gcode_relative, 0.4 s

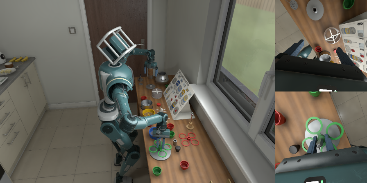R 297 -443 58, -9 -34 -94, -97 23 1, 25. L 349 303 233, 0 1 -100, 77 -64 -1, 110. Base. Camera 80 -1322 1057, 7 85 -53, 99 -10 -3

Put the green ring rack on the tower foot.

T1 G91 G1 X-0.3 Y0.1 Z0.4 A0.1 B0.1 C1.0 S18.9
